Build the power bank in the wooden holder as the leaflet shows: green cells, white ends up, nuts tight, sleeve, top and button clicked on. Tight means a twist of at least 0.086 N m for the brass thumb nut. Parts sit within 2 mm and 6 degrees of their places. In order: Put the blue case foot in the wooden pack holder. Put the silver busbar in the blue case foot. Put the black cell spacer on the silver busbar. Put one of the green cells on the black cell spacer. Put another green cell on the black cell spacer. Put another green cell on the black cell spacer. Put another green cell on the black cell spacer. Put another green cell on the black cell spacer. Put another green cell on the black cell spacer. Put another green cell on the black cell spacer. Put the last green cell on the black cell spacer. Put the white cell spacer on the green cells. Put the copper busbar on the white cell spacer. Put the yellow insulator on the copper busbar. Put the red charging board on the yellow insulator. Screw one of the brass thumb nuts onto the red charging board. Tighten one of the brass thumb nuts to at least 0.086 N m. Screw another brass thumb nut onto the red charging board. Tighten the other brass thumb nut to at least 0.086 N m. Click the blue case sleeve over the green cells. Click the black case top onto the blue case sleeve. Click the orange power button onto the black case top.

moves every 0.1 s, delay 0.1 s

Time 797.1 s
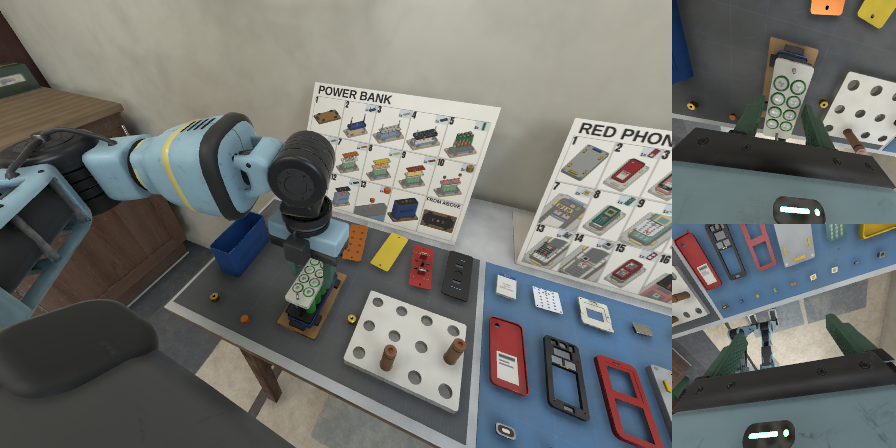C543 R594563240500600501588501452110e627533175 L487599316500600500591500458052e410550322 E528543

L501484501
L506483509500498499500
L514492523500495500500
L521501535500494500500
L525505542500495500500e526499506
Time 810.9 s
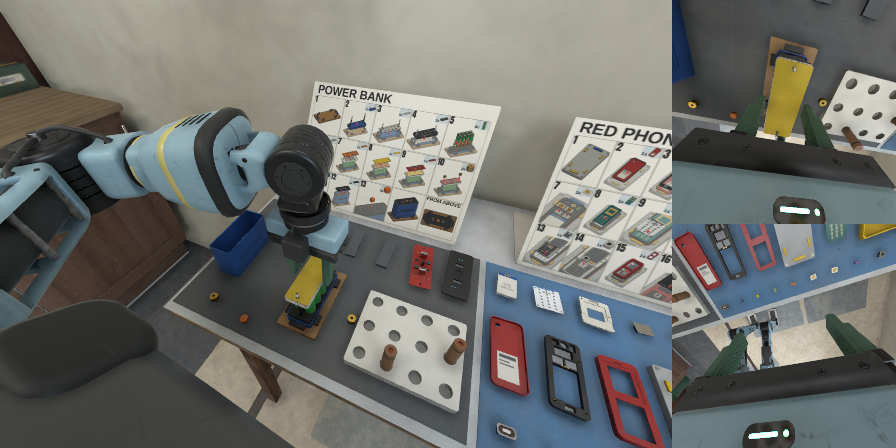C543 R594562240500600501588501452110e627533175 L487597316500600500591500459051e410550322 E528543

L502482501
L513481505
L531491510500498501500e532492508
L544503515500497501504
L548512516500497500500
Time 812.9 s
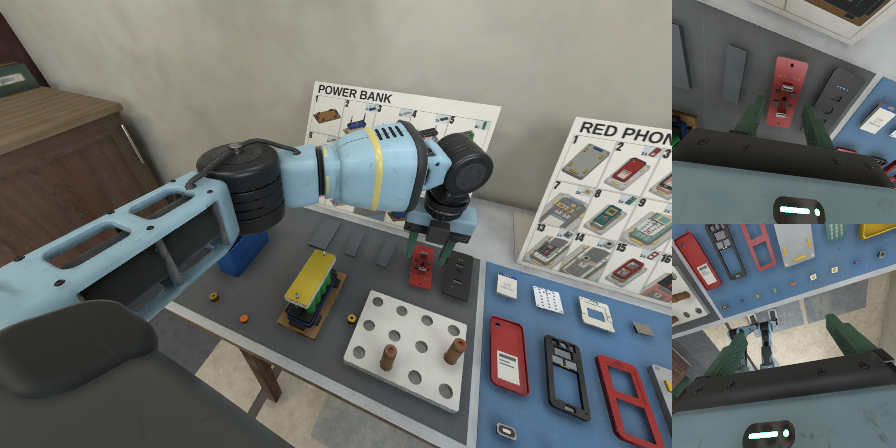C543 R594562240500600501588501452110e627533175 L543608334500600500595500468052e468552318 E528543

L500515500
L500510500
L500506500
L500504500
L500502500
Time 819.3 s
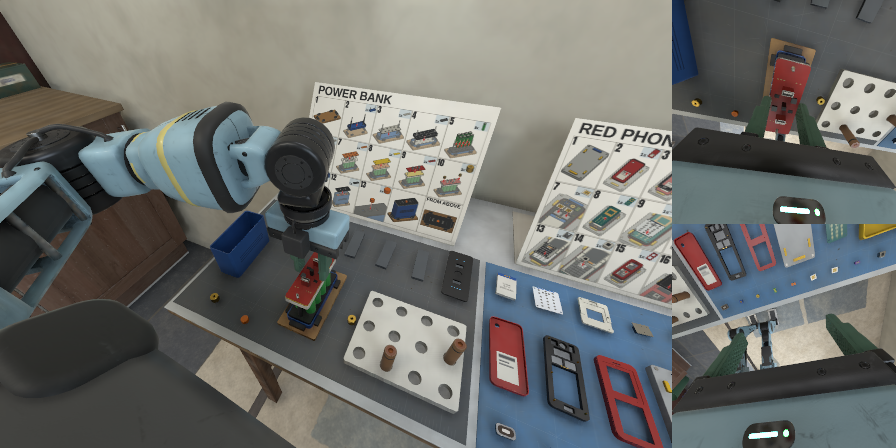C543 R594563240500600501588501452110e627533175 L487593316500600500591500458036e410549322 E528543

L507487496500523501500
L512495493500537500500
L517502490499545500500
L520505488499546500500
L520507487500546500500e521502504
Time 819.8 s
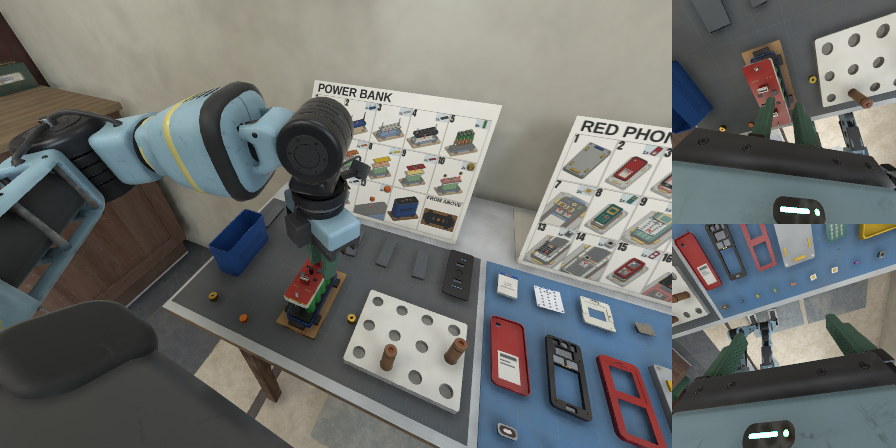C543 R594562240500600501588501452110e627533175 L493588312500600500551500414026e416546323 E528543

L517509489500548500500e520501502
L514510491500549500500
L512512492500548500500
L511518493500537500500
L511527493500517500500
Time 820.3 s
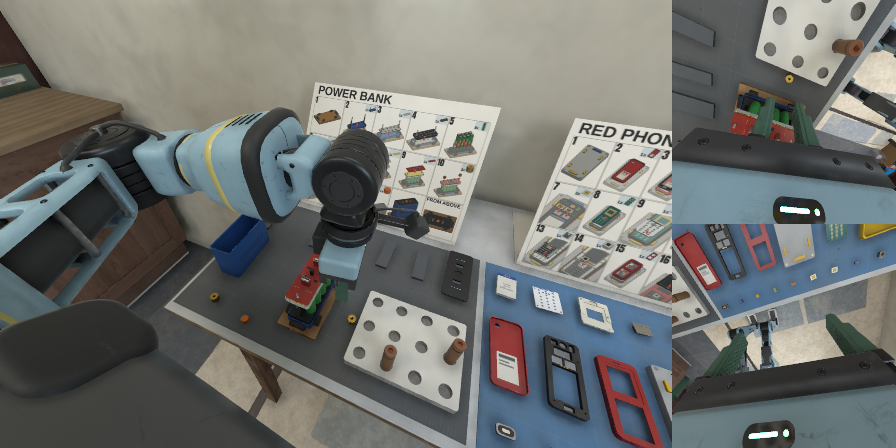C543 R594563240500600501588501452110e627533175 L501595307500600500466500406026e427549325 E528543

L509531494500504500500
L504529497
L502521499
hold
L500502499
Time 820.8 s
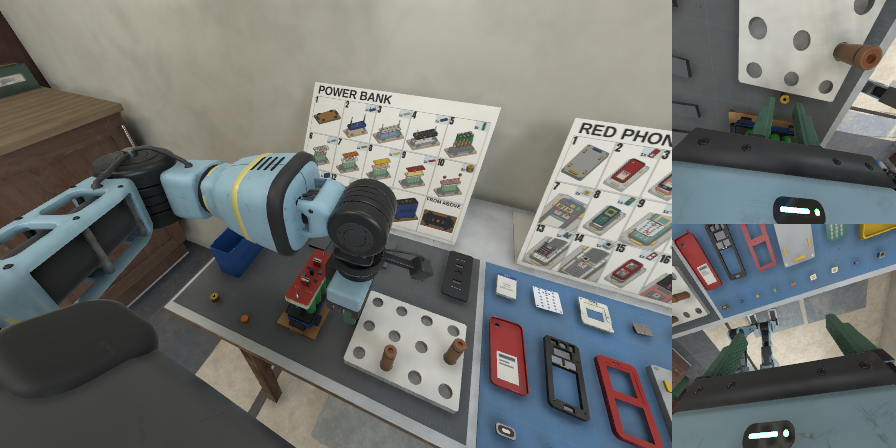C543 R594563240500600501588501452110e627533175 L505609305499600500459500409026e430557324 E528543

hold
hold
L500505500
L499510499e500502500
L499512499e499503500
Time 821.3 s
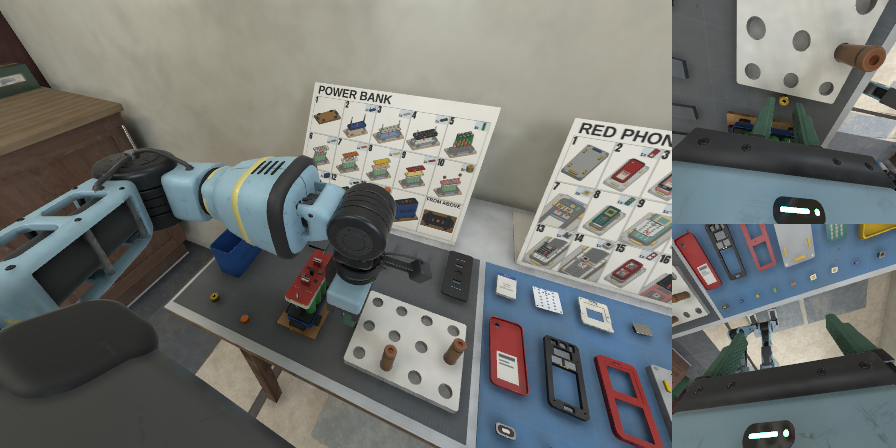C543 R594563240500600501588501452110e627533175 L505610305500600500459500409026e430558324 E528543

L500512500e499503500
L500510500e500505499
L500506500e500505499
L500503500e499501500
hold
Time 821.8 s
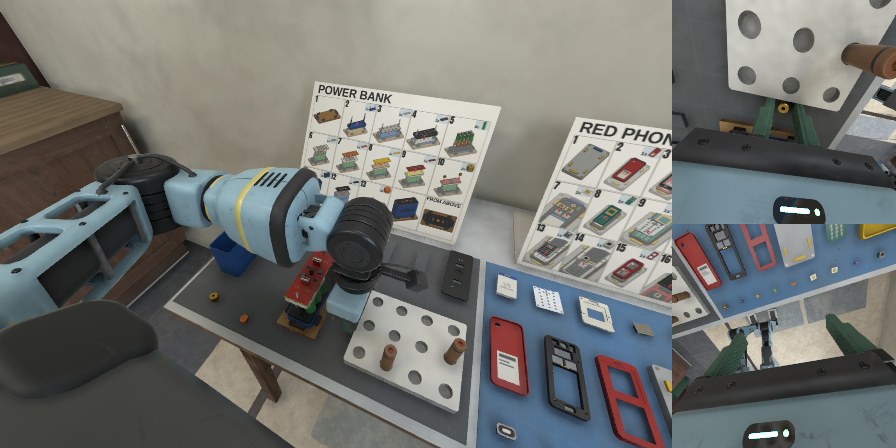C543 R594562240500600501588501452110e627533175 L504615305500600500459500409026e430560324 E528543

hold
L500500500500501500482
hold
L500500500500500500500
hold
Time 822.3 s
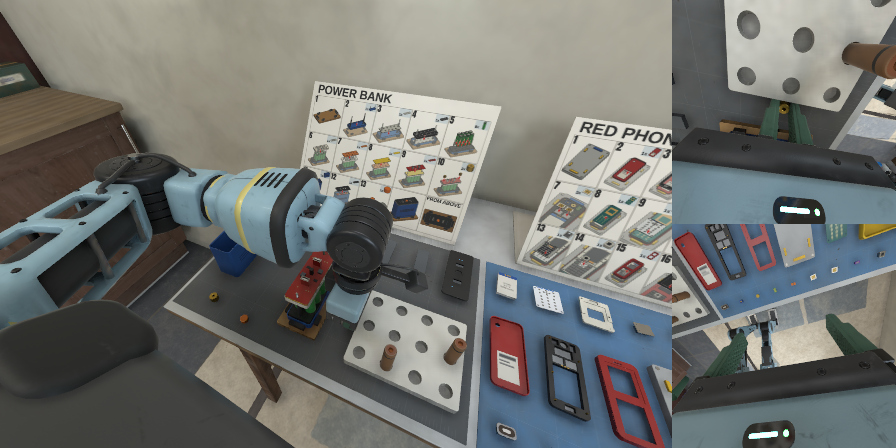C543 R594562240500600501588501452110e627533175 L504615305500600500458500409014e430559324 E528543

L500499500
L500494500
L500488500
L499478500
L498470500
L495468500500498500500
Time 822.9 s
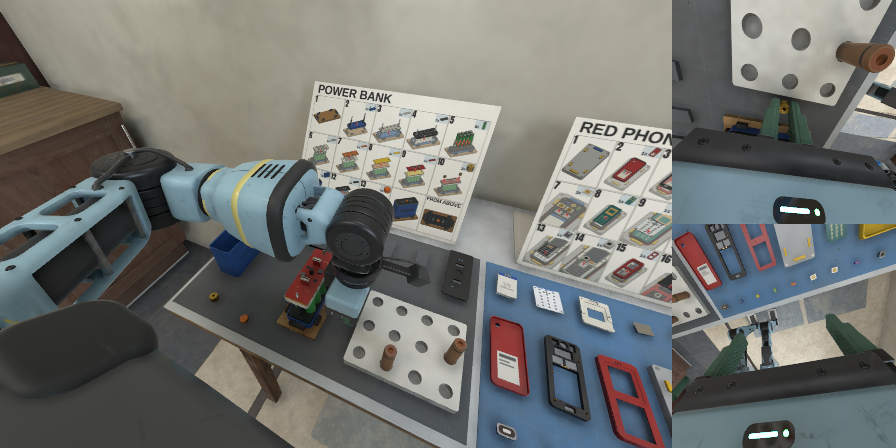C543 R594562240500600501588501452110e627533175 L504609305500600500458500409014e430557324 E528543

L492470501500496500500
L489476501499493500500
L486482500499489500500
L484487500500486500500
L482488501500484500500
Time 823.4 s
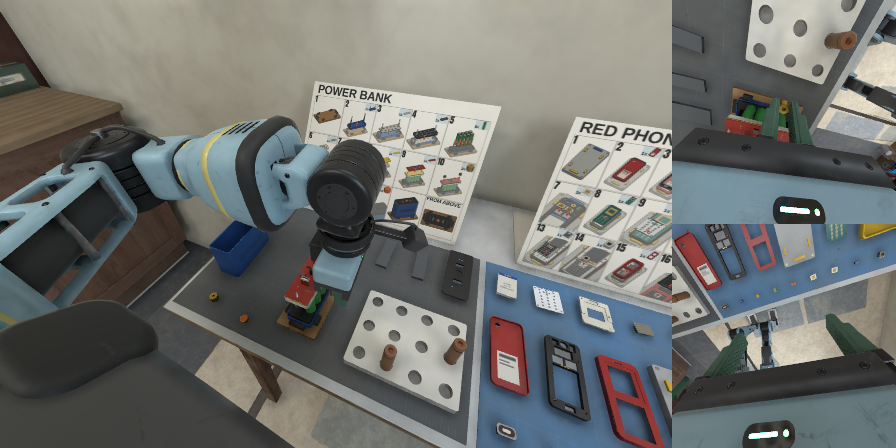C543 R594562240500600501588501452110e627533175 L499595305500600500468500405014e425550325 E528543

L479489500500483501500
L478491500500484501500e479492496
L477492500500485500500e476493495
L477493500500486500500e476494494
L482495500500489500500
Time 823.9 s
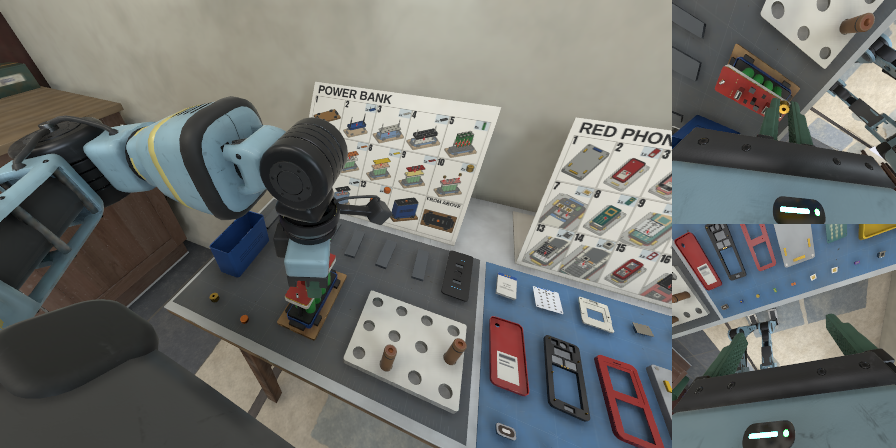C543 R594562240500600501588501452110e627533175 L488590305500600500498500400014e414547323 E528543

L488496501500493500500
hold
hold
L500500500
hold
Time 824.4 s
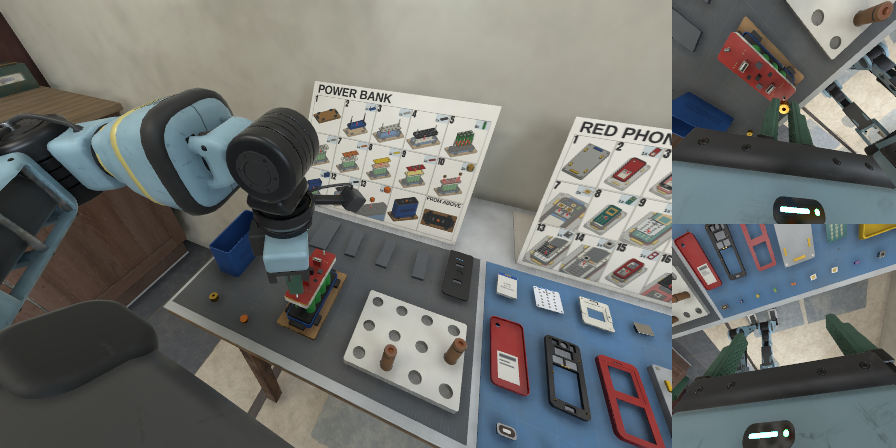C543 R594562240500600501588501452110e627533175 L482588305500600500509500400014e408546321 E528543

L500501500
L500505500
L500510499
L499510499
L499508500
L500507500
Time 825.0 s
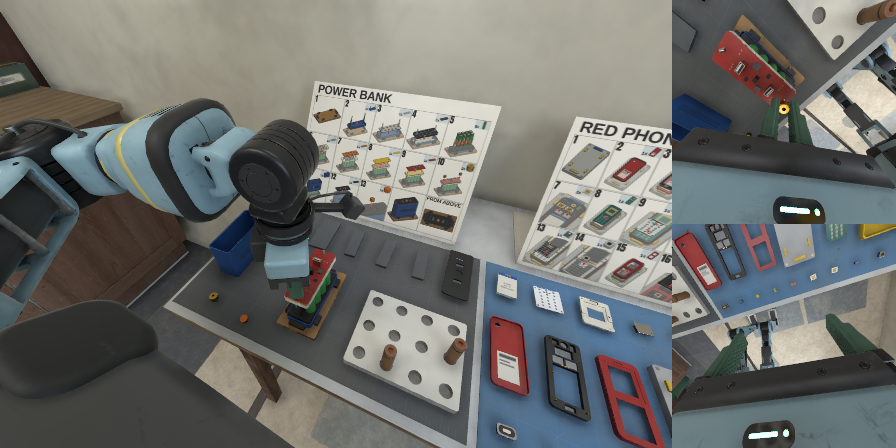C543 R594562240500600501588501452110e627533175 L482591305500600500509500400014e407547321 E528543

L500507500
L500506500
L500505500
hold
hold
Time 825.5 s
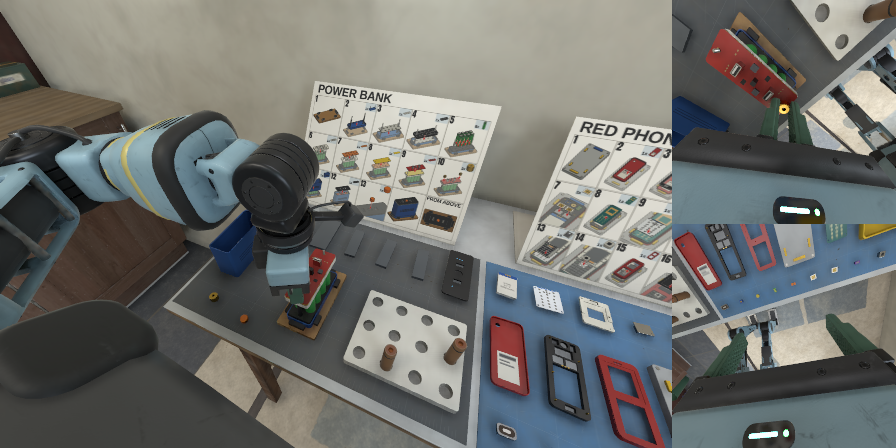C543 R594562240500600501588501452110e627533175 L482594305500600500509500400014e407549321 E528543

L500501500500523500500
L500501500499546500500
L500501500499555500500e499500500
L500502500500556500500
L500501500500556500500
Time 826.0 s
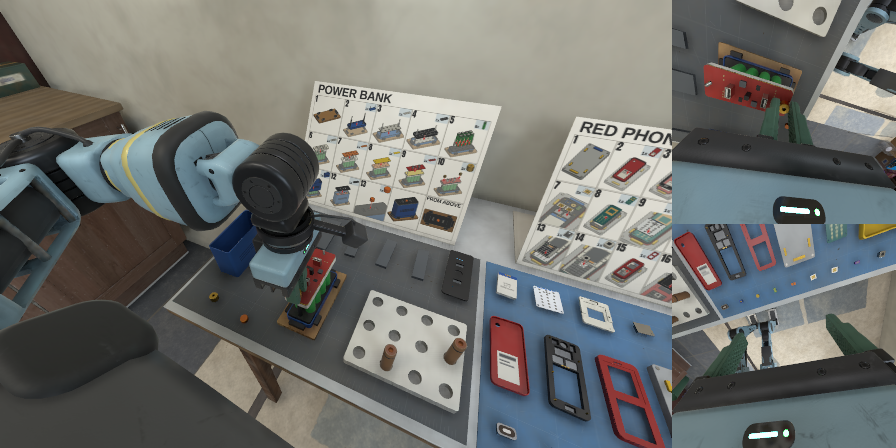C543 R594562240500600501588501452110e627533175 L482594305500600500457500410014e407549321 E528543

L500501500500556500500
L501501500500556500500e500499500
L501501500499556500500
L501501500499556500500
L500501500500555500500
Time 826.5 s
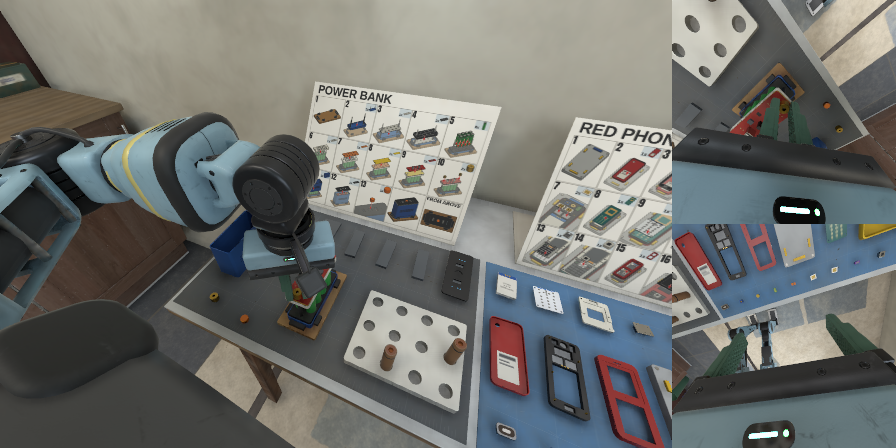C543 R594562240500600501588501452110e627533175 L482595305500600500400500492014e407550321 E528543

L500501500500555500500e500499500
L500501500500555500500
L500501500499555500500
L500501500499555500500
L501501500500556500500e501499500
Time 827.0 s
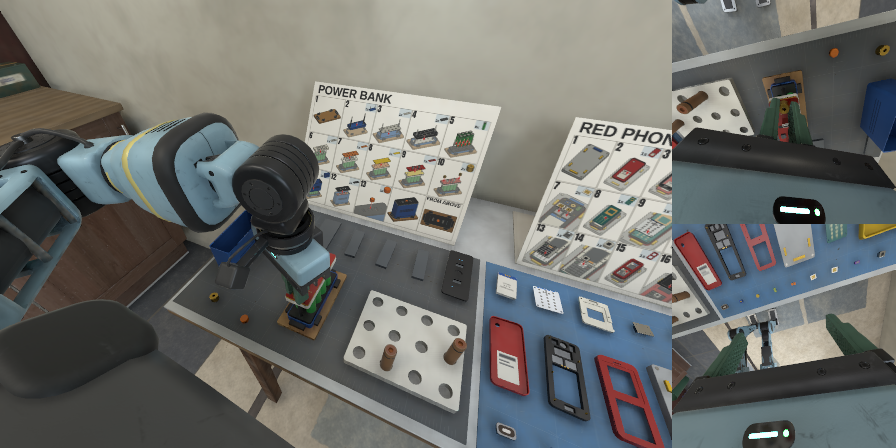C543 R594562240500600501588501452110e627533175 L482595305500600500442500582014e407550321 E528543

L501501500500552500500
L501501500499533500500
hold
hold
hold
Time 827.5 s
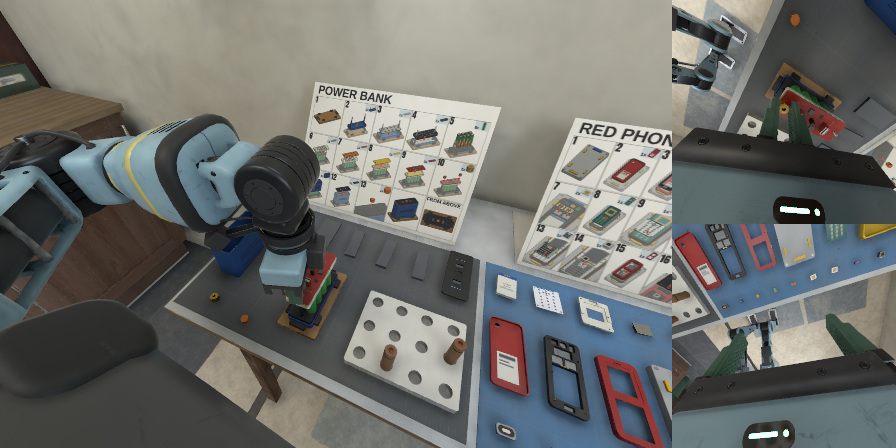C543 R594563240500600501588501452110e627533175 L482595305500600500509500600014e407550321 E528543

L500501500500500500514
L500501500500500500507
hold
hold
L500500500500487500500
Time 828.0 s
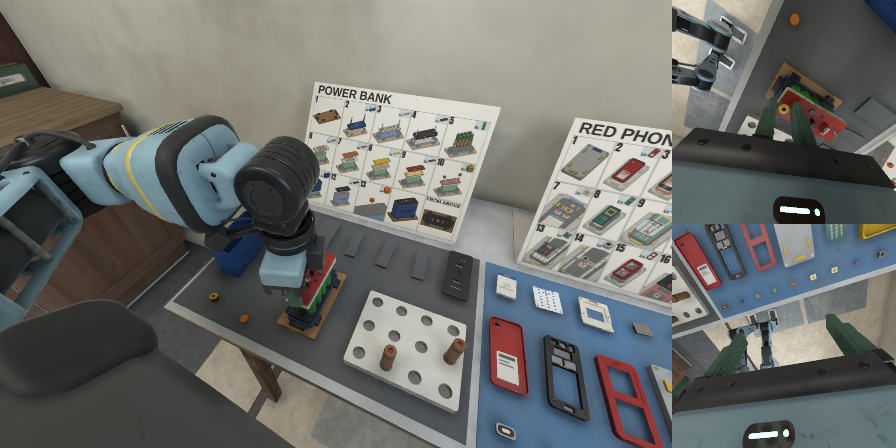C543 R594563240500600501588501452110e627533175 L482595305500600500510500600021e407550321 E528543

L500500500500466500500
L500500500501452500500e501498500
L500500500501447500500
L500500500500447499500
L500500500500446500500e499499500
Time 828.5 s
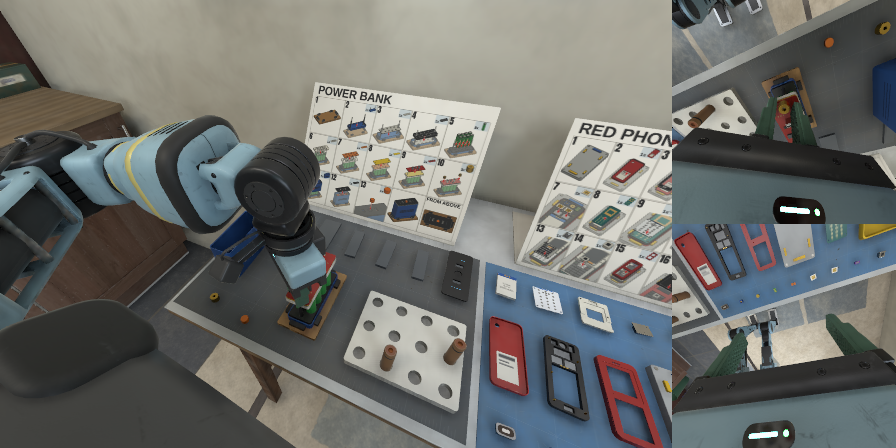C543 R594563240500600501588501452110e627533175 L482595305500600500440500580021e407550321 E528543

L500500500501447500500
L501500500501446500500
L500500500500446500500e499499501
L500500500500446500500
L500500500500447500500
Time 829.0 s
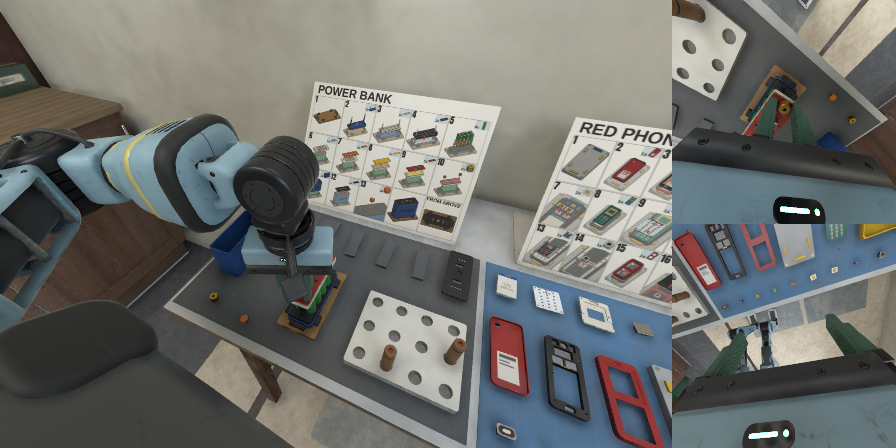C543 R594562240500600501588501452110e627533175 L482595305500600500400500492021e407549321 E528543

L500499500501447500500
L500500500500446500500e499497500
L500500500500446500500
L500500500500447500500
L500500500500447500500
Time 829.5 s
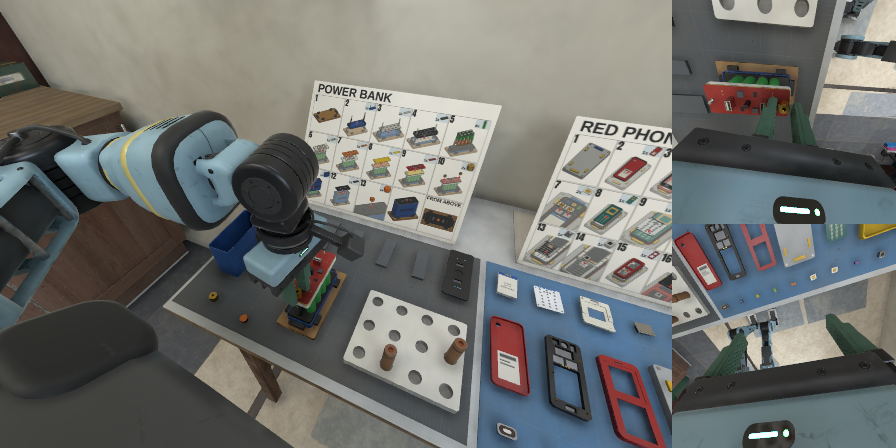C543 R594562240500600501588501452110e627533175 L482594305500600500454500411021e407549321 E528543

L500500500500447500500e499498500
L500500500500446500500
L500500500500446500500
L500500500500446501500
L500500500501446501500e502498500
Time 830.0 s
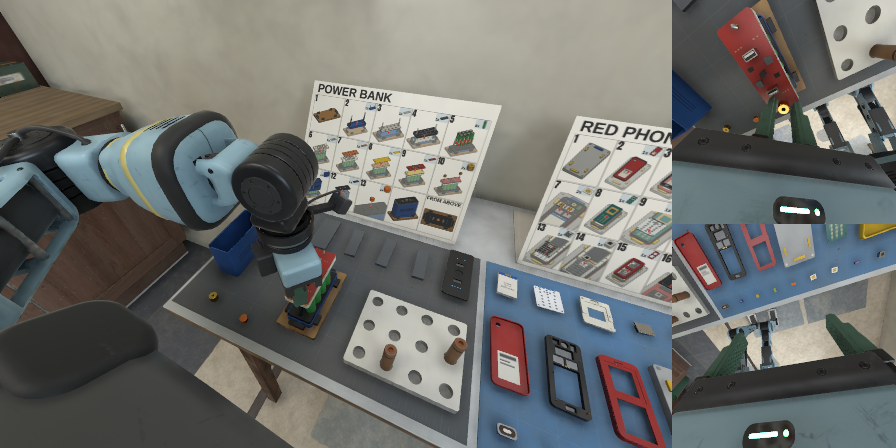C543 R594562240500600501588501452110e627533175 L482594305500600500550500413021e407549321 E528543

L500500500501446500500
L500500500500447499500
L500501500500447500500e498499501
L500500500500458500500
L500500500500480500500
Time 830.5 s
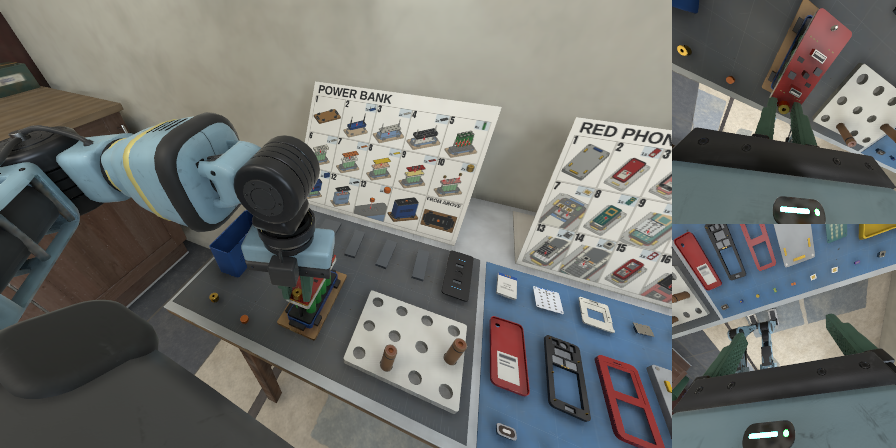C543 R594562240500600501588501452110e627533175 L482595305500600500600500494021e407548321 E528543

L500499500500495500500
hold
L500500500500500500487
hold
hold
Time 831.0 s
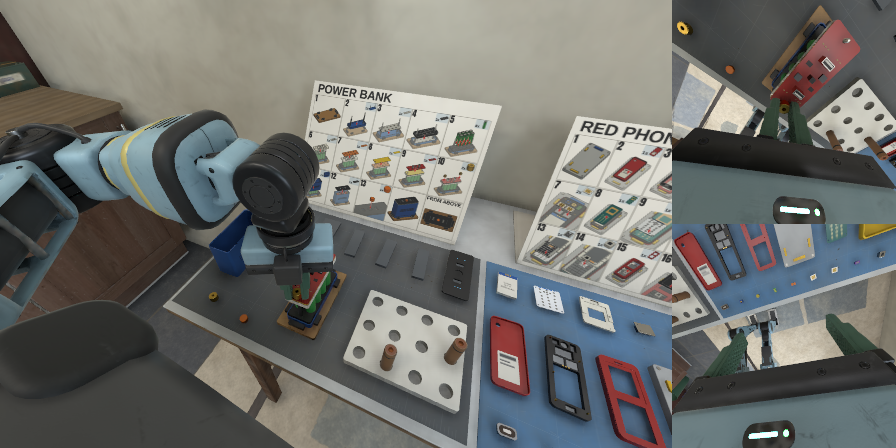C543 R594562240500600501588501452110e627533175 L482594305500600500600500505014e407548321 E528543

hold
L500501500500512500500
L500501500500534500500
L500501500500549500500
L500501500500554500500e499499500
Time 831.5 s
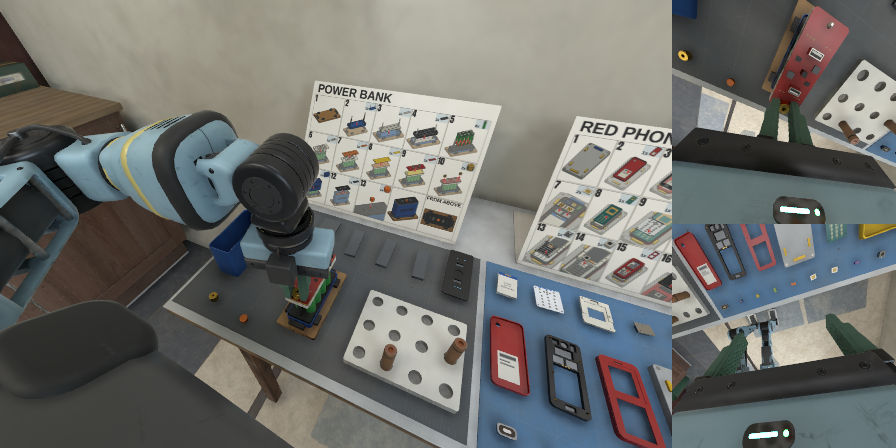C543 R594562240500600501588501452110e627533175 L482594305500600500596500472014e407549321 E528543

L500501500500554500500
L500501500499554500500
L500500500499553500500
L500500500500554500500e500499500
L500500500500554500500
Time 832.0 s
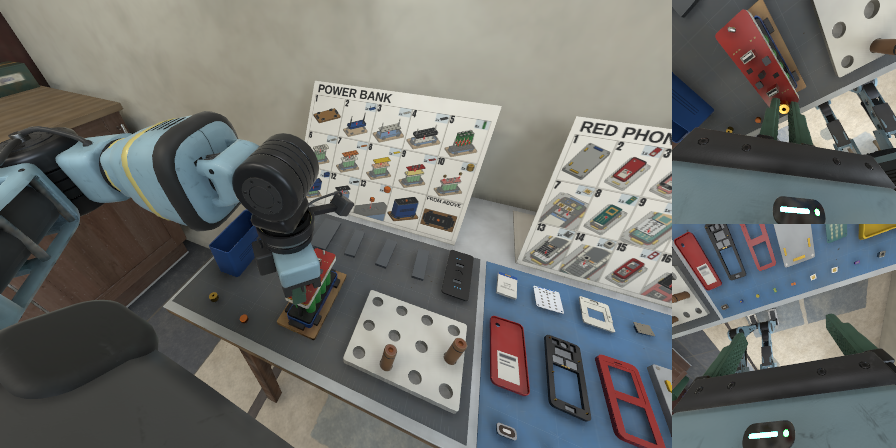C543 R594562240500600501588501452110e627533175 L482594305500600500527500404014e407549321 E528543

L500500500500553500500
L500501500500553500500
L500500500499554500500e500499500
L500500500499554500500
L500501500500553500500
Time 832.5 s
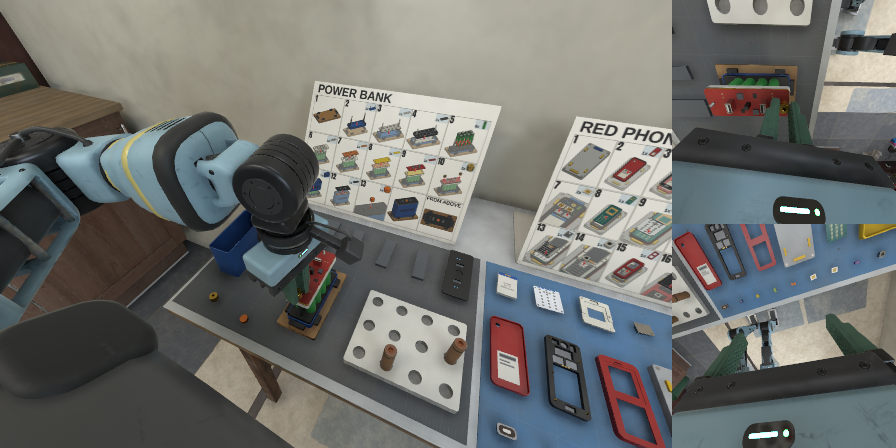C543 R594562240500600501588501452110e627533175 L482594305500600500433500426014e407549321 E528543

L500501500500553500500
L500500500500553500500e499498500
L500500500500554500500
L500500500500554500500
L500500500499553500500
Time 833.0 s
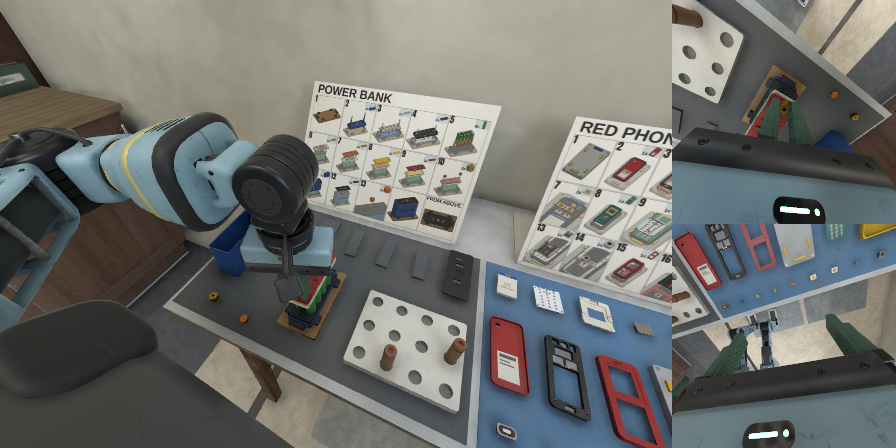C543 R594562240500600501588501452110e627533175 L482595305500600500401500517014e407549321 E528543

L500500500499554500500e500499500
L500500500500554500500
L500500500500554500500
L500500500500554500500
L500501500500553500500e499499500
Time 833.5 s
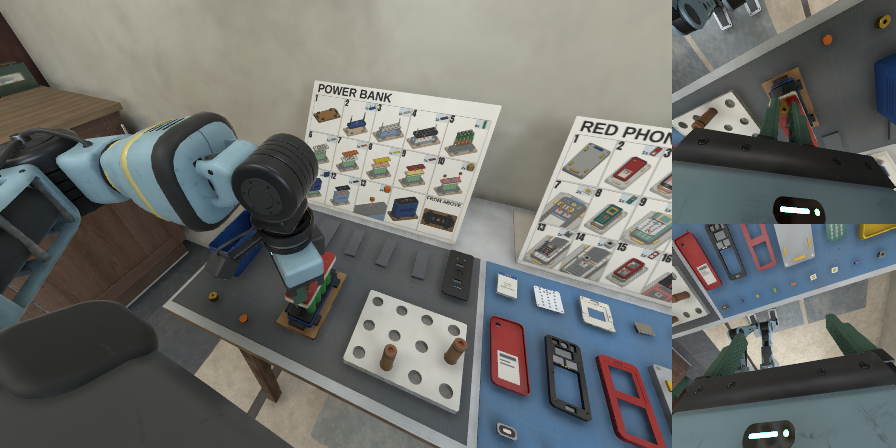C543 R594562240500600501588501452110e627533175 L482594305500600500463500593014e407550321 E528543

L500500500500541500500
L500500500500520500500
hold
hold
L500500500500500500514
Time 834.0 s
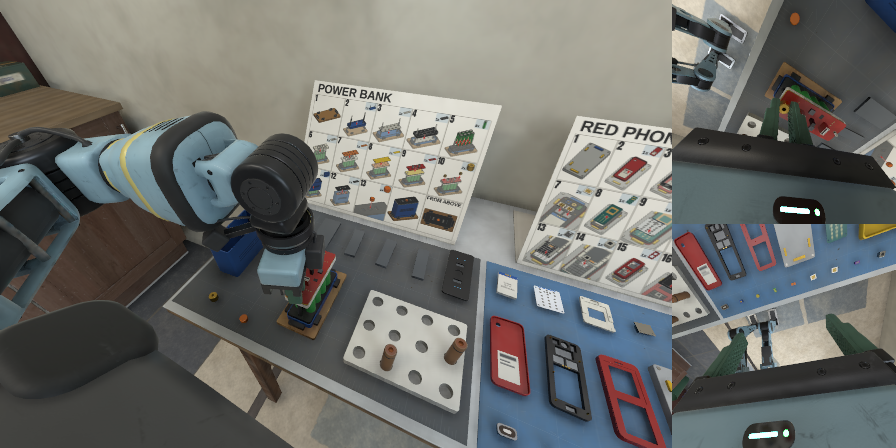C543 R594562240500600501588501452110e627533175 L482594305500600500509500600014e407549321 E528543

L500500500500500500507
hold
hold
L500501500500496500500
L500500500500477500500
